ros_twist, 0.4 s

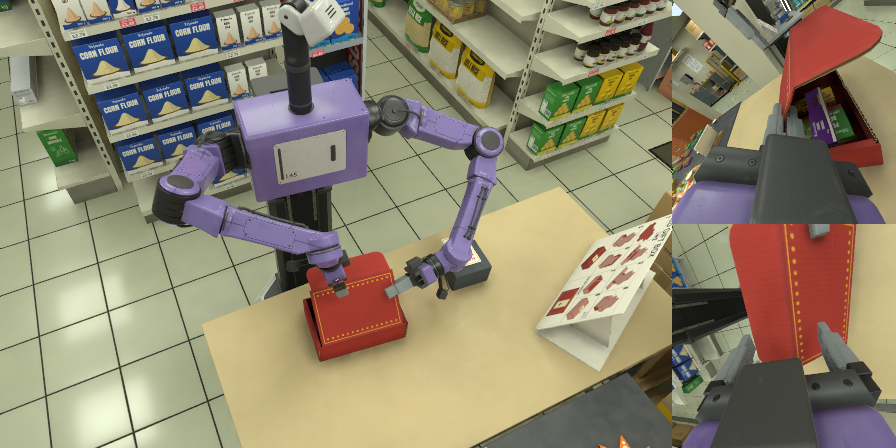R 418 -25 1025, -23 20 -95, 97 4 -22, 91. L 461 112 948, 15 -97 -19, -71 3 -71, 8. Base. Camera 1171 -248 2181, -61 18 -77, 30 95 -1

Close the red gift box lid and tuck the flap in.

right_twist: {linear: {x: -0.003, y: 0.076, z: -0.078}, angular: {x: -0.37, y: 0.20, z: -0.01}}
right_gripper: {position: 0.091}
left_twist: {linear: {x: 0.000, y: 0.000, z: 0.000}, angular: {x: 0.00, y: 0.00, z: 0.00}}
left_gripper: {position: 0.007}
cmd_vel: {linear: {x: 0.000, y: 0.000}, angular: {z: 0.000}}
